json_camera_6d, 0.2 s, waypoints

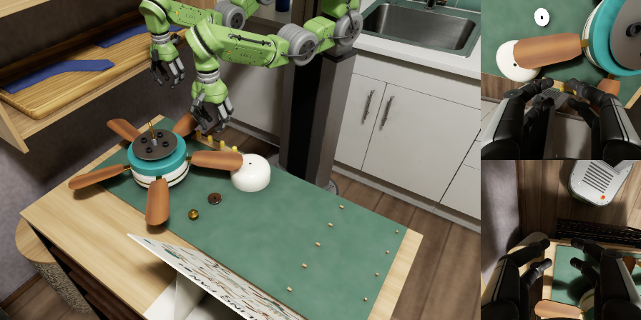R -249 -277 1237, 3 72 69, 89 29 -35, 31, tips 18 -24 146, 18 23 146, -18 23 146, -18 -23 146. L -78 -105 1005, 3 70 71, -94 -23 26, 22, tips 18 19 147, 18 -19 146, -18 -19 146, -18 19 146. Base. Camera 786, -3 -72 -69
{"right": {"position": [-0.249, -0.277, 1.237], "rotation": [0.453, -0.629, 0.631, 0.891, 0.293, -0.347], "gripper": 0.031, "thumb": [0.018, -0.024, 0.146], "index": [0.018, 0.023, 0.146], "middle": [-0.018, 0.023, 0.146], "ring": [-0.018, -0.023, 0.146]}, "left": {"position": [-0.078, -0.105, 1.005], "rotation": [-0.349, 0.675, -0.650, -0.937, -0.232, 0.262], "gripper": 0.022, "thumb": [0.018, 0.019, 0.147], "index": [0.018, -0.019, 0.146], "middle": [-0.018, -0.019, 0.146], "ring": [-0.018, 0.019, 0.146]}, "base": [0.000, 0.000, 0.000]}

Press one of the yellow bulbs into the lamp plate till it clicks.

{"right": {"position": [-0.249, -0.277, 1.237], "rotation": [0.453, -0.630, 0.631, 0.891, 0.294, -0.346], "gripper": 0.031, "thumb": [0.018, -0.024, 0.146], "index": [0.018, 0.023, 0.146], "middle": [-0.018, 0.023, 0.146], "ring": [-0.018, -0.023, 0.146]}, "left": {"position": [-0.063, -0.103, 1.060], "rotation": [-0.282, 0.682, -0.675, -0.959, -0.176, 0.224], "gripper": 0.022, "thumb": [0.018, 0.019, 0.147], "index": [0.018, -0.019, 0.146], "middle": [-0.018, -0.019, 0.146], "ring": [-0.018, 0.019, 0.146]}, "base": [0.000, 0.000, 0.000]}
